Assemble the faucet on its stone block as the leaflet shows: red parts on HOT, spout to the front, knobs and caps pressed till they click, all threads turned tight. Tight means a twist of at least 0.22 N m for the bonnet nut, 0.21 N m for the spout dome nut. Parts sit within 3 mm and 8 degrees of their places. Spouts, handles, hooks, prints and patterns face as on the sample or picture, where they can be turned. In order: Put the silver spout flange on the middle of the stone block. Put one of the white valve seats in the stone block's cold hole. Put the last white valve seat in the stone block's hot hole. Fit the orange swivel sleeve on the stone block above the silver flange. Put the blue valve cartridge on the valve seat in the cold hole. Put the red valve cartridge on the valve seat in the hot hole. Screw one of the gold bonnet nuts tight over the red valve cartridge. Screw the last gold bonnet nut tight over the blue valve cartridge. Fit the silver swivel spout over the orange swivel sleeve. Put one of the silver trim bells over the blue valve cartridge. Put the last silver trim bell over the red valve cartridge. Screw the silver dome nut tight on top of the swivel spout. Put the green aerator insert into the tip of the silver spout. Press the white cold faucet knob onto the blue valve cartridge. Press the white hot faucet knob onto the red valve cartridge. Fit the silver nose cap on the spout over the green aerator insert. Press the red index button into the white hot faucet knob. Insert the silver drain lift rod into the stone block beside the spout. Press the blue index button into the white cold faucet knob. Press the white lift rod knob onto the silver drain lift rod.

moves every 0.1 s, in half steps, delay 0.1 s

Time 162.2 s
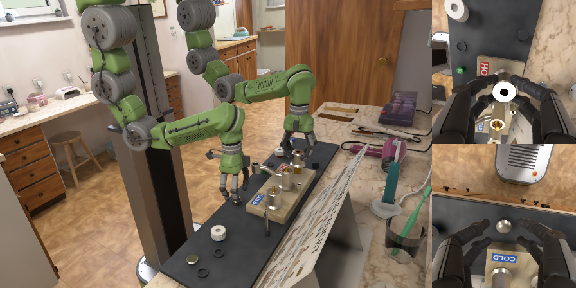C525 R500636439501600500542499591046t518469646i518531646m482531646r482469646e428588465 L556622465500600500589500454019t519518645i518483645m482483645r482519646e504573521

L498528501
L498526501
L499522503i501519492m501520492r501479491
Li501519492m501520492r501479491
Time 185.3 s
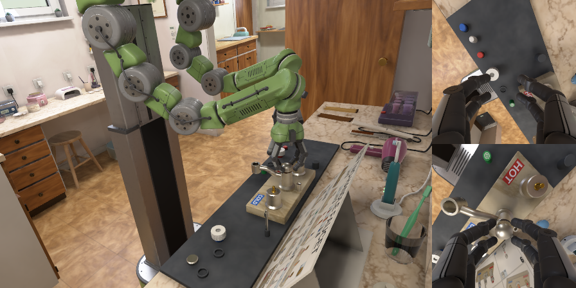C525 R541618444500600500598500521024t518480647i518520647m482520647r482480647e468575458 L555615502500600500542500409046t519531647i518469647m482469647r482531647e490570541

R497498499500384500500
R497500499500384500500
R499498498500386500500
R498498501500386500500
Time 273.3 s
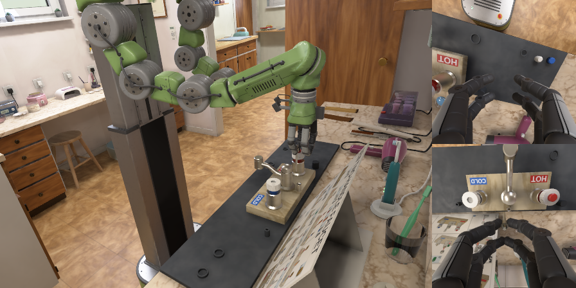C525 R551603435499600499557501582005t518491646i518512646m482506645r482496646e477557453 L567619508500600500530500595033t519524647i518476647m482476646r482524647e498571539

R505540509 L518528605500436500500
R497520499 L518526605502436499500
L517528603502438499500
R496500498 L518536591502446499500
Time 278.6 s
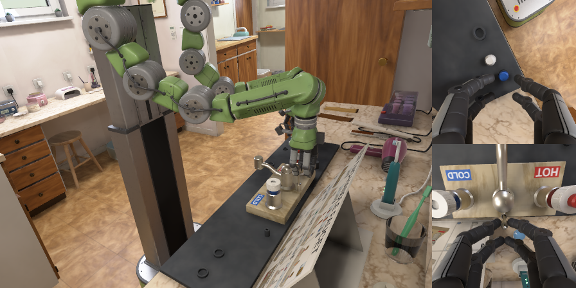C525 R552620437500600500557500582010t518488646i518514646m482508646r482493646e477565454 L574640543500600500458500591033t519524647i518476647m482476646r482524647e497581547

Rt500491500i500509500m500510500r500488500 L497508499
Rt500491501m500512501r500487501
Rt500494501i500506501r500489501
Ri500500501
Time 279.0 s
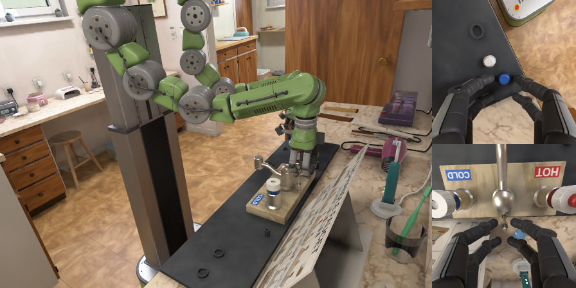C525 R552621436500600500557500582024t518481646i518521646m482515646r482485646e477565454 L574643543500600500458500591033t519524647i518476647m482476646r482524647e497582547

Ri500499500
Rm500501500
Lt500496500i500505500m500504500r500496500
L497500499t500491500i500510500m500509500r500491500
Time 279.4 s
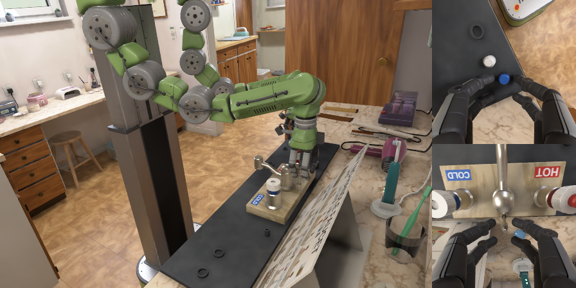C525 R552621437500600500557500582026t518479647i518521647m482520646r482480647e477565454 L574643543500600500458500591033t519524647i518476647m482476646r482524647e497582547

Lt500488500i500513500m500512500r500488500
L498500501t500494500i500505499m500505500r500495500
Lt500495498i500509496m500507497r500493497
Lt500490495i500517493m500513494r500487494
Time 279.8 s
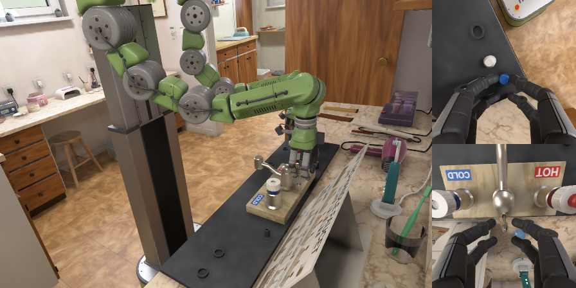C525 R552621436500600500557500582026t518479647i518521646m482520646r482480647e477565454 L574643543500600500458500591016t519515647i518483648m482486647r482514647e497582547

Lt500485493i500524489m500520490r500480490
Lm500515493
L497498499t500484493i500524490m500513494r500487494
Li500523490
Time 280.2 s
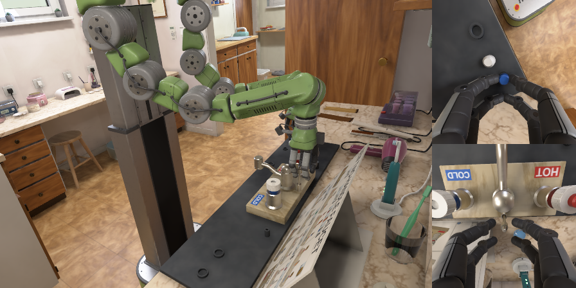C525 R552621436500600500557500582026t518479647i518521646m482520646r482480647e477565454 L574643543500600500458500591013t519514646i518485646m482494642r482505642e497582547

hold
hold
R497486499t500499500i500501500m500501500r500499500 L497486499
R495472499t500493500i500506500m500507500r500493500 L497468499
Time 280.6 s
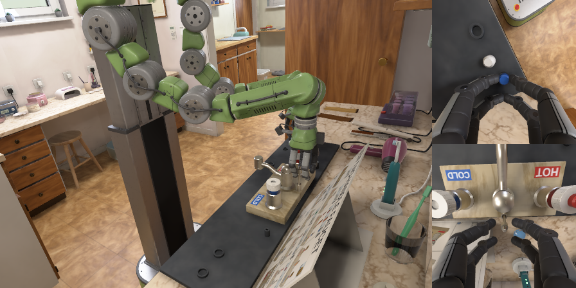C525 R552620437500600500557500582026t518479647i518521646m482521646r482480647e477565454 L574643543500600500458500591013t519514646i518485646m482494643r482505643e497582547

R484450493t500488500i500512500m500512500r500488500 L496440498
R469438483t500484500i500516500m500517500r500483500 L495416491
R444452467t500483500i500518500m500518500r500482500 L489404472
R418480453t500484500i500517500m500517500r500483500 L477410448
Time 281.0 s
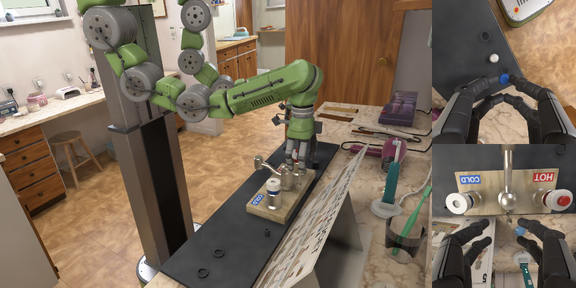C525 R549610434501600500557499582053t518465647i518534647m482534647r482466647e476564453 L574630542501600500458500591013t519514646i518485646m482494643r482505643e497580547

R404500444 L468432419
R402506441 L461456400
R405508442 L459476392
R406508443 L459482392
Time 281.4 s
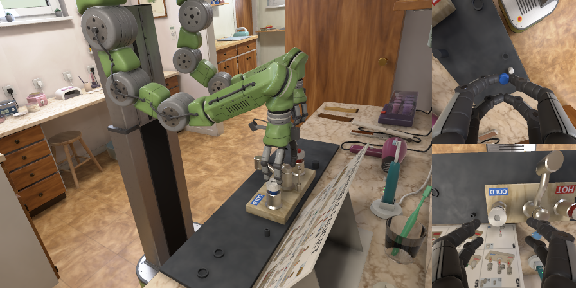C525 R532610424501600500557499582079t518452647i518547647m482547647r482453647e462568451 L568618528501600500458500591013t519514646i518485646m482494643r482505643e495576544

R404508444 L461484391
R404510444 L459484392
R404510444 L459486392
R404508444e470506501 L457486393e509484467
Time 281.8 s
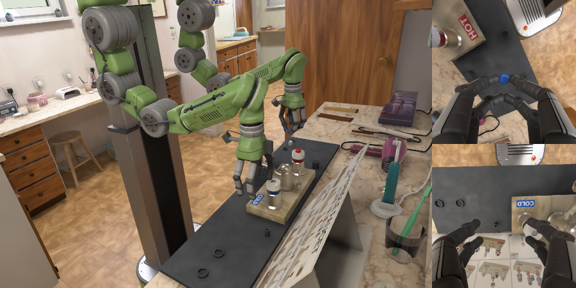C525 R511612411501600501557499582080t518452647i518548647m482548647r482452647e449571451 L559615502501600501458499591013t519514646i518485646m482494643r482505643e495575539

R404508444e478508499 L459484392e510478462
R407508445 L459484392e512482456
R408510449 L459484392
R418506453 L459484392
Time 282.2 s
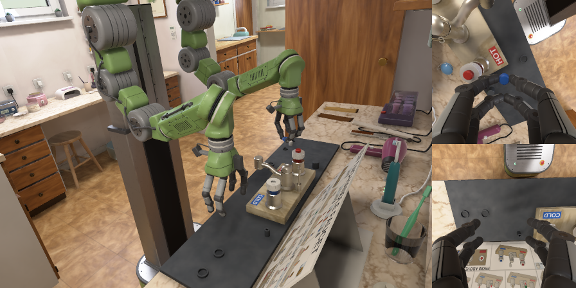C525 R491614400501600501557499582080t518452647i518548647m482548647r482452647e439574451 L551612480500600501458499591013t519514646i518485646m482494643r482505643e497572531

R439504466 L460484394
R460502479 L460484394
R481500490 L460484394
L461484396
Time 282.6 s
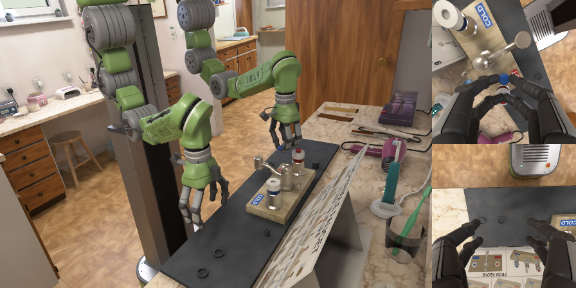C525 R480615393501600501557499582080t518452647i518548647m482548647r482452647e435574451 L542609457500600501458499591013t519514646i518485646m482494643r482505643e500569519

L460484394
L461486396
L463498403
L469512417
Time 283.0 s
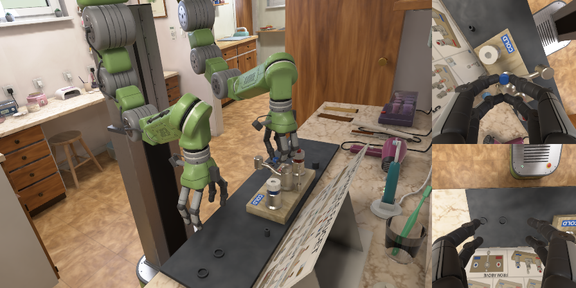C525 R480615393500600500557500582080t518452647i518548647m482548647r482452647e434574451 L534606435500600501458499591013t519514646i518485646m482494643r482505643e501564503

L481526451
L494530481
L500522500
L502506503
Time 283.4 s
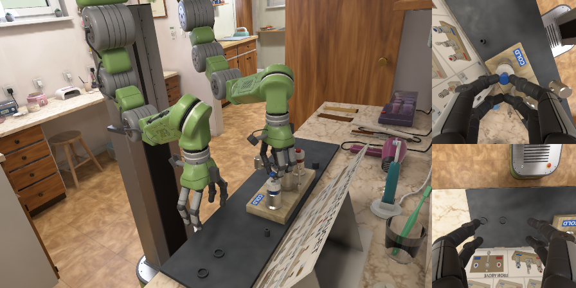C525 R479615392500600500557499582080t518452647i518548647m482548647r482452647e434574451 L531612425500600501458499591013t519514646i518485646m482494643r482505643e501562494

hold
hold
R498500501
hold
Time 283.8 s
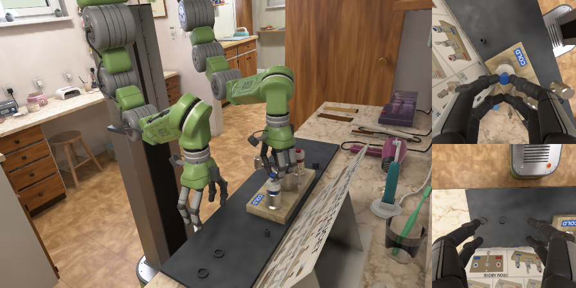C525 R480615393500600500557499582080t518452647i518548647m482548647r482452647e434574451 L531612425500600500458500591013t519514646i518485646m482494643r482505643e501563495

L500498504
L501498506
hold
hold
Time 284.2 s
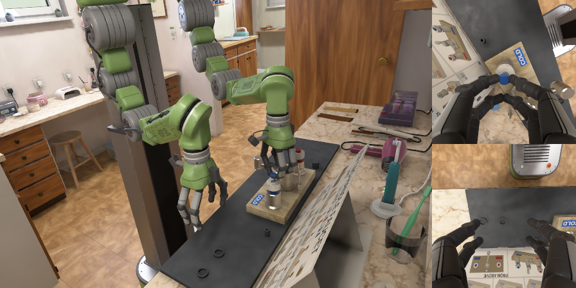C525 R479615393500600500557499582080t518452647i518548647m482548647r482452647e434574451 L531612425500600500458500591013t519514646i518485646m482494643r482505643e501563495

hold
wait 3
L499506505
L500514507
L499516505
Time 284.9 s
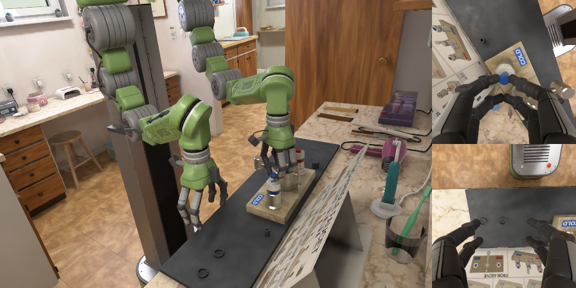C525 R479615392500600500557499582080t518452647i518548647m482548647r482452647e434574451 L531612425500600500458500591013t519514646i518485646m482494643r482505643e501563495

L500510504
L499506503
L499504503
hold
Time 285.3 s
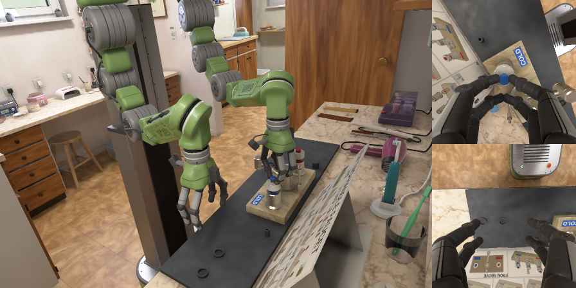C525 R479615393500600500557499582080t518452647i518548647m482548647r482452647e434574451 L531615426500600500458500591013t519514646i518485646m482494643r482505643e501564496

hold
Lt500492497i500512496m500506497r500494497
L499498503t500501500i500501500m500501500r500499500
L499496503i500499500m500499500r500501500
L499496503t500501500i500498500m500499500r500501500
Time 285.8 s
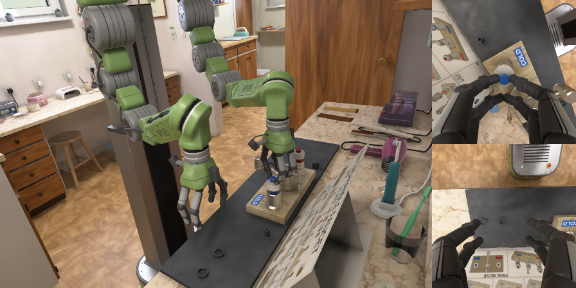C525 R479615393500600500557499582080t518452647i518548647m482548647r482452647e434574451 L531615426500600500458500591015t519516647i518485647m482493643r482506643e501565496

L499492503t500501500i500498500m500498500r500502500
L500486504t500502500i500498500m500498500r500502500
L500482504t500503500i500498500m500497500r500503500
L500482504t500501500m500494501r500506501
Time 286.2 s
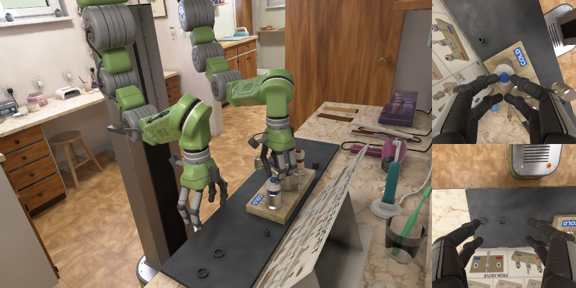C525 R479615392500600500557499582080t518452647i518548647m482548647r482452647e434574451 L531613426500600500458500591020t519518647i518482647m482491643r482509643e501564496

L499488503t500501500m500492502r500508502
L499494503i500499500m500492503r500508503
Lr500506502
Lm500496501
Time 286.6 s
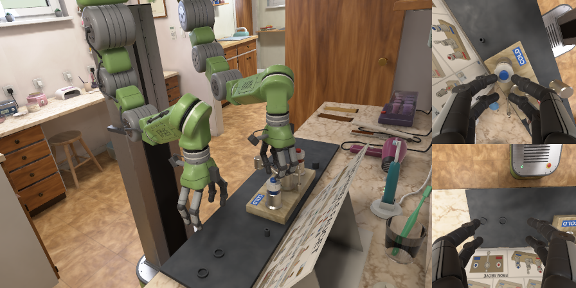C525 R479615393500600500557499582080t518452647i518548647m482548647r482452647e434574451 L531612426500600500458500591023t519519647i518481647m482483646r482517646e501563496

Lt500497500i500503500m500501501r500499501
L499500503t500495500i500505500m500504501r500496501
Lt500495500i500505500m500504500
L499500503t500495500i500506500m500506500r500494500
Lt500495500i500506500m500506500r500494500
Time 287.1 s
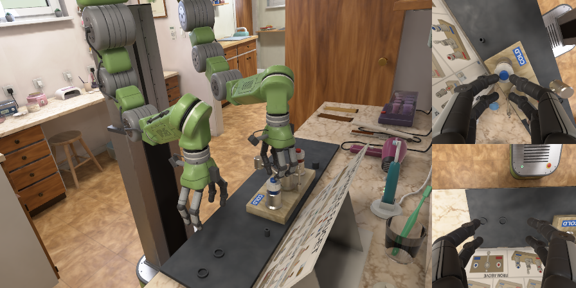C525 R479615393500600500557499582080t518452647i518548647m482548647r482452647e434574451 L531612426500600500458500591015t519515647i518484647m482484647r482516647e501563495

L499502503t500495500i500506500r500494500
L500506504t500495500i500506500m500506500r500494500
L500510504t500495500i500506500m500506500r500494500
L499512505t500495500i500502500m500506500
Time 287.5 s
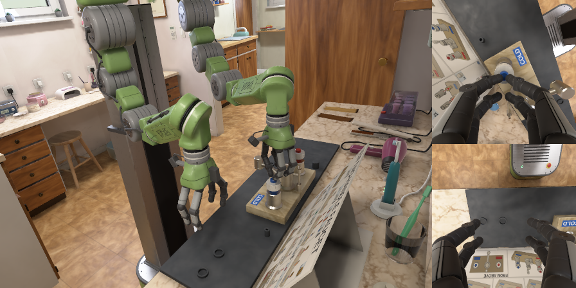C525 R479615393500600500557499582080t518452647i518548647m482548647r482452647e434574451 L531613426500600500458500591002t519509647i518491647m482490647r482509647e501564496

L497516506t500495497i500510495m500508495r500491495
L499522505m500508495
L500528507
L500532507m500507497r500493497
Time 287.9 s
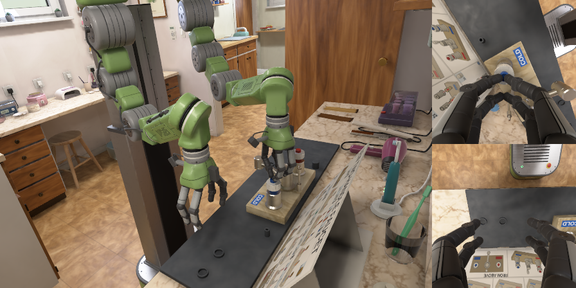C525 R479615393500600500557499582080t518452647i518548647m482548647r482452647e434574451 L531613426500600499458501591002t519508646i518490647m482494646r482506646e501564496

L498532508
L498534508
L499534507
hold
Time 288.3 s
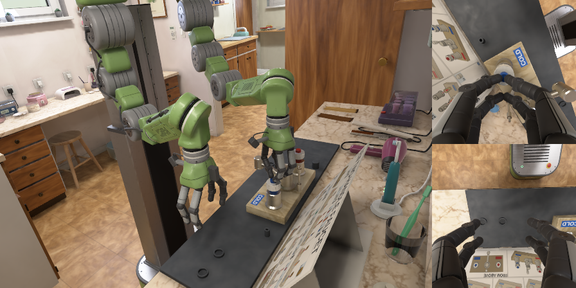C525 R479614393501600500557500582080t518452647i518548647m482548647r482452647e435574451 L531614426500600498458501591003t519507645i518489647m482494646r482506646e501564496

hold
L499522505t500498500i500510496m500504498r500495497
L500510504t500507502i500499499m500494500r500506500
L500498504t500517502i500487500m500483501r500518501
L499486503t500520502i500483500m500479501r500521501
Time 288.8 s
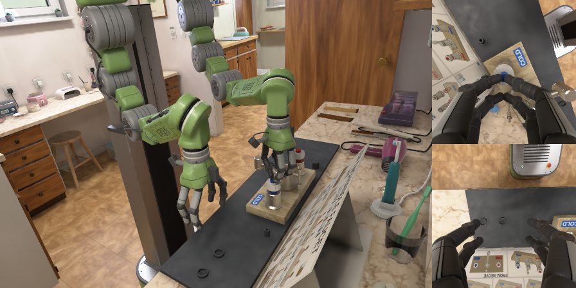C525 R479615393500600500557499582080t518452647i518548647m482548647r482452647e434574451 L531614426499600499458500591003t519508645i518489647m482493646r482507646e501564496

L498472504t500517501i500483500
L498462508499502498500t500507500i500491500
L503448521500508500500t500501500i500497500m500497500
L512438537500516500500
